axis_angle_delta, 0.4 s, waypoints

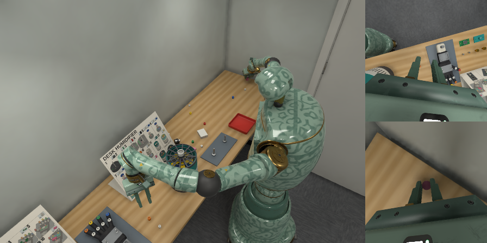R 260 -869 42, 20 -46 -87, -90 -44 3, 21. L 518 502 321, -22 26 -94, 74 67 1, 28. Base. Camera 169 930 1251, 25 -67 -69, -95 -30 -6

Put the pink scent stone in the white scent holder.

right position: 9.6 9.7 4.0; rotation: 0.04 0.02 1.00 8.2; gripper: 0.0
left position: 0.0 0.0 0.0
base: 0.0 0.0 0.0
